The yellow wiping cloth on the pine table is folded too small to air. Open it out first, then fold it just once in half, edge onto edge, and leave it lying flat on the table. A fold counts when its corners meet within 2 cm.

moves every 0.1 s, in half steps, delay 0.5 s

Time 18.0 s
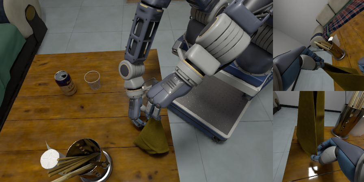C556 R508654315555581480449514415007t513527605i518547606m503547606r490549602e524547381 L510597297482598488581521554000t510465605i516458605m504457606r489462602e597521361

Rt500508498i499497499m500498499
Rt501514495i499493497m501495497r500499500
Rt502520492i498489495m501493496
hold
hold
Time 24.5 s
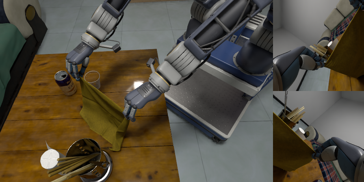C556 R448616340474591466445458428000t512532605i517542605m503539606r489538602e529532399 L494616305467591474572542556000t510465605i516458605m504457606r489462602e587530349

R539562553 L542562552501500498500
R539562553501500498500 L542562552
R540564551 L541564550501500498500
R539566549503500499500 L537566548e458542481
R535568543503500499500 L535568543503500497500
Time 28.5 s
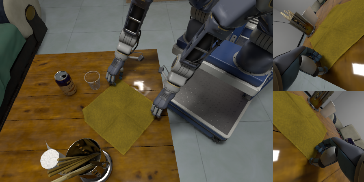C556 R473663373496600496437494423032t513517604i518561605m503562605r489562602e521544387 L521663334497600496563505577032t513483604i518439605m503439606r489438602e572542347

R502502501
R502504501 L502502501
R502504501t500504500i500496500m500495500r500495500 Lt500495500i500504500m500506500r500505500
hold
Rm500495500r500495500 L500500500i500504500r500505500
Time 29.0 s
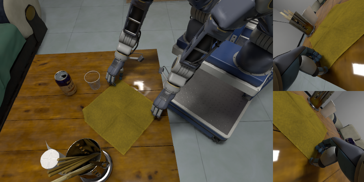C556 R472663373496600496437494423032t513517604i518561605m503562605r489562602e521545387 L521663333497600496563505577032t513483604i518439605m503439606r489438602e571543346

R500504500500500500500i500496501m500495500r500495500 Lt500496500i500504500m500506499r500506500
Rt500504500i500496500m500495500r500495500 L500502500t500496500i500504500m500506500r500506500
Ri500495500m500495500r500495500 Li500504500r500506500
Rt500499501i500494500m500494500r500495500 Lt500496500i500504500m500505500r500506500
R502502501t500498500i500495500m500495500r500495500 Lt500496500i500504500m500506500r500506500
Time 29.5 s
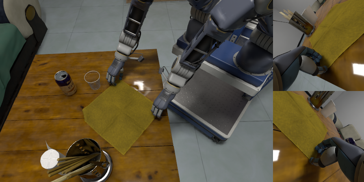C556 R473664373496600496437494423027t512518604i518558605m503558605r489558602e521545386 L521664333497600496563505577024t513479604i518442605m503444606r489442602e571543346

Ri500495500m500494500r500495500 L502502501t500495500i500504500r500506500
R502504501i500494500m500494500r500495500 Lt500495500i500504500m500505500r500506500
Ri500494500m500494500r500495500 Lt500495500i500504500m500506500r500506500
Ri500494500m500494500r500495500 L500504500t500495500i500504500m500506500r500506500
Ri500494499m500494500r500494500 Lt500494500i500505500m500506500r500505499
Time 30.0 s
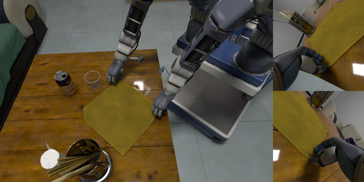C556 R472664373496600496437495423020t512519604i518552606m503551606r489551602e521545386 L521664333497600496563505577014t512476604i518447605m503451605r489450602e571544346

Ri500494498m500494499r500494500 Li500505500
Rt501504500i500497499m500499499 L504502502t501498499i500505500m500501499
Rt501510499i499496499m500499499 L504504502i500505499
R502504501t502515497i499494498m501498498 L502504501i500506498
Rt502516497i499492497m501496499 Lt501492498i500503499m500504499
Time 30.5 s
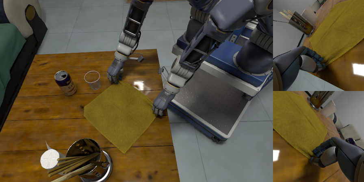C556 R472664373496600496437494423011t512518604i518543606m503542606r489543602e521545386 L520664333497600495563506577002t512471605i518454605m503459606r489460603e571544346

Rt501513497 Lt501487496i499505498m501505498
R502504501t501512497i499492497m500496499 Lt502481495i499507497m501506498
Rt501513496 Lt502482494m501506497
hold
Ri501491496 Li499509496
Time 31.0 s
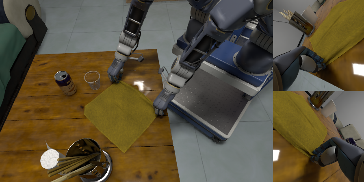C556 R473664373496600496437495423001t513525603i517539604m504538604r489539602e521545386 L521664333497600495563506577000t512472605i518458605m503459605r489461602e571544346

hold
hold
R500494500t501513497 L502496501
R500484500499502497500 L502484501
R495468496 L497468497
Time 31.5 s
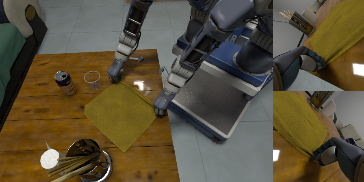C556 R473664373496600496437494423000t512526603i516539604m503537604r489539602e521546386 L521664333497600495563506577000t513469605i518457606m503460606r489461602e571544346

R493458492t500513496 L494460493
R494468493 L494470493
hold
hold
hold
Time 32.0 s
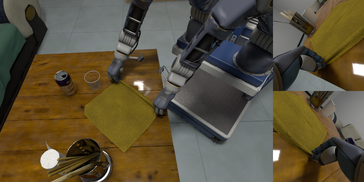C556 R472662373497600496436495423000t514527604i519539605m503537605r489539602e521544387 L521662333497600496563505577000t513469605i518456606m503460606r489461602e572543347

hold
hold
hold
L502500501
hold
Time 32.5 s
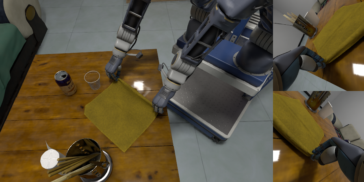C556 R471657372497600496436495423000t514527604i519540605m503537605r489539602e524540389 L520657332497600496563506577000t513469605i518456606m503460606r489461602e574539349

hold
hold
R514498504 L514498504
R527498508 L527498508
R535496510 L535496510
